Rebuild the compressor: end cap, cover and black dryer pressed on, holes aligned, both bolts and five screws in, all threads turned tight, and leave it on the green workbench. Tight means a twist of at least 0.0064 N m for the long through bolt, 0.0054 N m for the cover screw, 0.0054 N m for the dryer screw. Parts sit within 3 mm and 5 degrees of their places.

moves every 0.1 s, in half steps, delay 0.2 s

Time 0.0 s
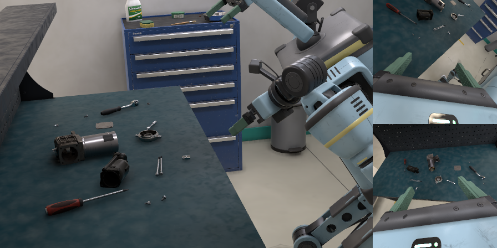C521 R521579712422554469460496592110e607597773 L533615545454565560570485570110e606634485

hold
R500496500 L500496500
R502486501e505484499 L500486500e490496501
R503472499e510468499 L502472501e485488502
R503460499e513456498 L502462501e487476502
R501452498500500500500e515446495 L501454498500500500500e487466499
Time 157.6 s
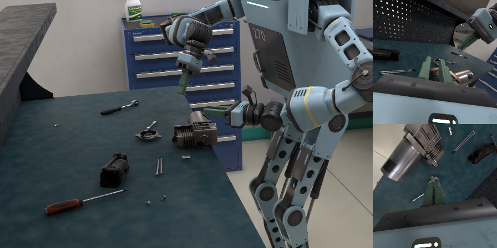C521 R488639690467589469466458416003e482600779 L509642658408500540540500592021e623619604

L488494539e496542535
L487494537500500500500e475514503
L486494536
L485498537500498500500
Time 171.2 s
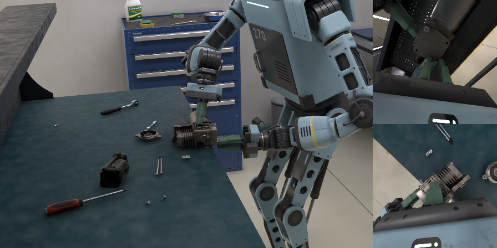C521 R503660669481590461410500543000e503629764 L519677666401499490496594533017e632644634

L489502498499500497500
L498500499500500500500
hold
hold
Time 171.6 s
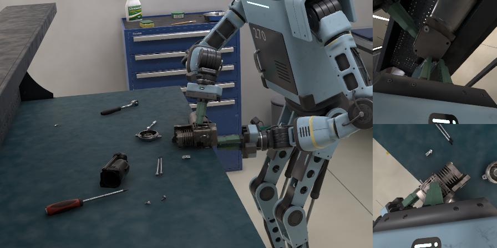C521 R503660669481590461410499543000e503629764 L519677666401500490496594533018e632644635

hold
hold
hold
L500502500546500504500
L499502502593500509500
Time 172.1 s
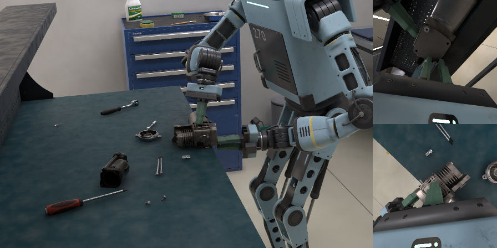C521 R503660669481590461410500543000e503629764 L519677666401499490496594533017e632644634

L500502500609500512500
L500502500611500513500
L498502499610498515500
L498500499610498515500
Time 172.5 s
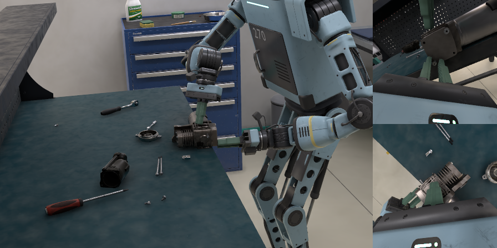C521 R503660669481590461410500543000e503629764 L519677667401501490491544589017e630643632

L498502499611500513500
L499500497610500515500
L498500499610500515500
L498502499610500515500e489496487
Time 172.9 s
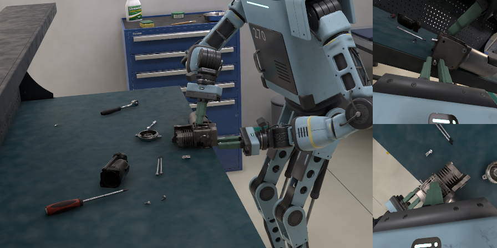C521 R503660669481590461410500543000e503629764 L519677666401500490490462592017e629643631

L499502497611500513500
L498502499611500513500
L498500499611498513500
L498500499610498515500
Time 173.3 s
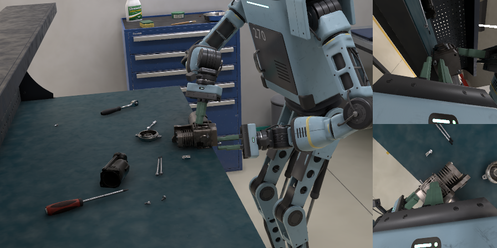C521 R503660669481590461410500543000e503629764 L519677666400500490496406533017e627642629

L500502500610500515500
L500502500610500515500
L498500499610500515500
L498500499610500515500e490496489
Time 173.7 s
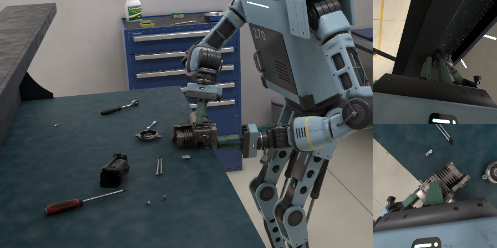C521 R503660669481590461410500543000e503629764 L519677667401500490504408461017e626642628

L498502499609500512500
L499502497611500513500
L498500499610500515500
L498500499602500512500
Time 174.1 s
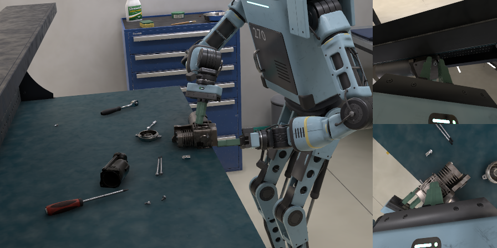C521 R503660669481590461410500543000e503628764 L519677666401501490510479403017e624641627

L498502499563500507500
L498502499521500503500
L498500499504500500500
hold
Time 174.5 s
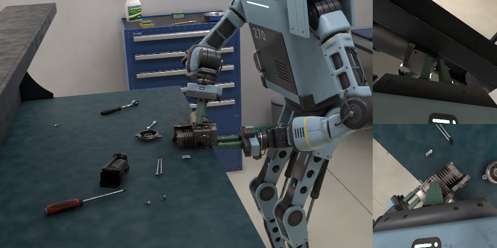C521 R503660669481590461410500543000e503628764 L519677666401500490510528404017e624641626

hold
L499502497452500495482
L499502497402500488500
L501502498387500486500
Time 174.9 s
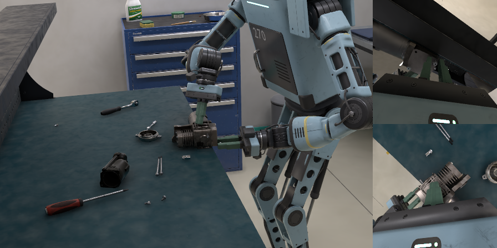C521 R503660669481590461410500543000e503628764 L519677666401500490510514402013e624641626

L501500498387500486500e500502500
L501502498387500486500
L501502498385500485500
L501502498385498485500
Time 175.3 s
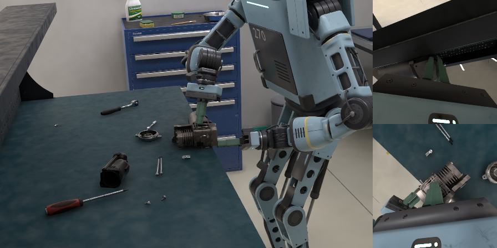C521 R503660669481590461410500543000e503629764 L519677666401500490508434425008e625642627

L501502498387498486500
L501502498387500486500
L501502498385500485500
L501502498385498485500
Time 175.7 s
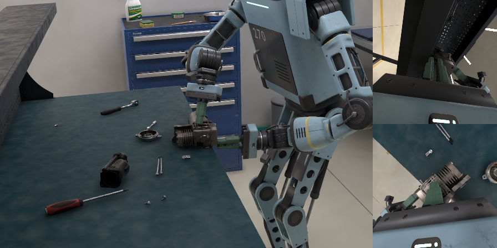C521 R503660669481590461410500543000e503629763 L519677666401500490501400492008e626642628

L501502498387498486500
L501502498387500486500e505500503
L501502498385500485500
L501502498385500485500
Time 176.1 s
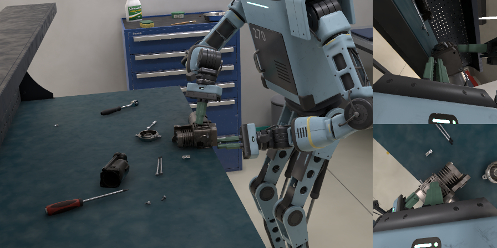C521 R503660669481590461410500543000e503629763 L519677666401499490492438578008e628643630

L501502498387500486500
L501502498387498486500
L501502498385498485500
L501502498385500485500
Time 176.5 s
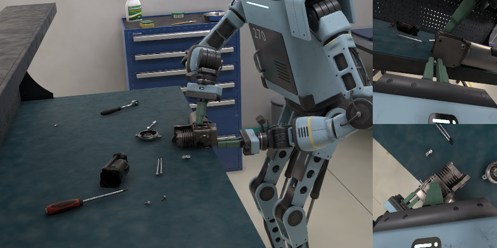C521 R503660669481590461410500543000e503629763 L519677666401500490490509599008e630643632

L501502498385500485500e508500510
L501502498387500486500
L501502498402500488510
L501502498480500498509
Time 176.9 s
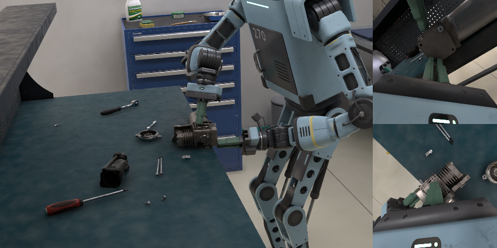C521 R503660669481590461410500543000e503628764 L519677666401500490495588547008e632644636

L501500498568500508500
L498500499608500514500
L498500499615500515500
L498502499613500514500
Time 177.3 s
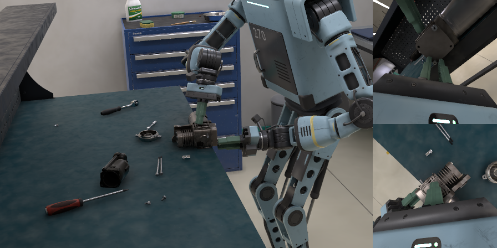C521 R503660669481590461410500543000e503629764 L519677666401500490493571570017e632644635

L498500499613500514500
L498500499615500515500
L498502499615500515500
L498502499613500514500e488498486
